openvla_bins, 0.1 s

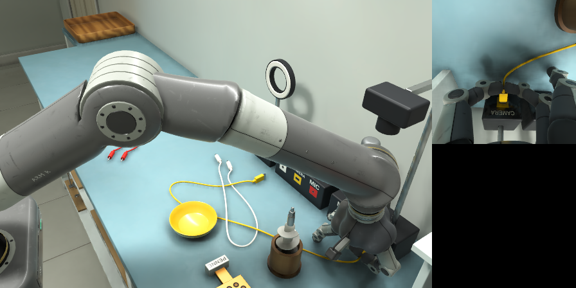R 306 237 819, 22 68 70, -58 -49 65, 0, tips 0 -14 157, 30 96 176, 0 10 159, -30 108 170. Base. Camera 689, 0 -82 -57

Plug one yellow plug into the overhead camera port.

129 128 129 128 128 128 0 128 128 128 128 128 128 128 128 128 128 128 128 128 128 128
